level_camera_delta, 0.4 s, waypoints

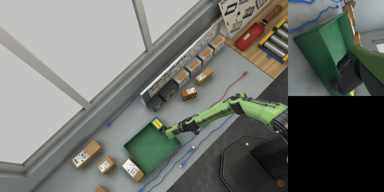R -90 1581 328, -42 80 42, -74 -3 -67, 2, tips 15 32 124, 22 48 125, 5 49 124, -13 49 122. Base. Camera 1621, -14 93 33, 99 15 0

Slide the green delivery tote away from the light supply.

R499500501500500500527t500488500i500519502m500516501r500523499 B500500500
